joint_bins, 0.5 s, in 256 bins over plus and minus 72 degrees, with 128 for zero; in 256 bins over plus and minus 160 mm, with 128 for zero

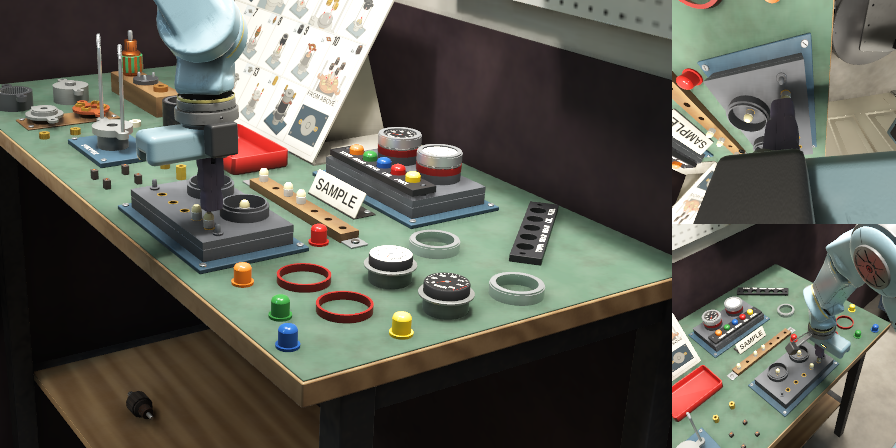R joints -15 28 -33 125 14 37 47, 457 -87 66, 1 -5 -100, -100 1 -1, 0. Torso joints 502. Camera -80 -1145 496, 52 78 -36, 84 -55 3

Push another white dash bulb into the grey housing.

132 133 133 129 135 121 126 0 127
